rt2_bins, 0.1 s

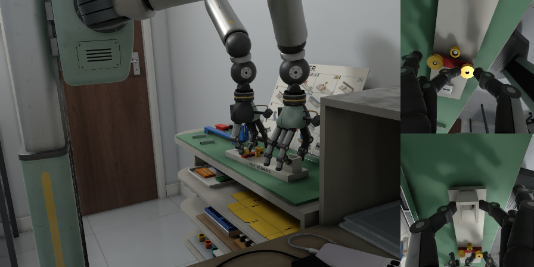R 529 -183 850, -1 0 -100, -96 -29 1, 30, tips 0 -24 144, 23 78 145, 0 24 146, -23 78 145. L 454 -11 839, -2 -2 -100, -88 -47 3, 18, tips 0 19 145, 23 -78 145, 0 -17 147, -23 -78 145. Base. Camera 30 -1125 1203, 24 94 -25, 96 -26 -6

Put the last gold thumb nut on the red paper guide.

0 128 128 128 128 128 128 224 128 128 128 128 128 128 128 128 128 128 128 128 128 128 128 128 127 121 248 128 127 127 128 128 128 128 128 128 128 128 128 128 128 128
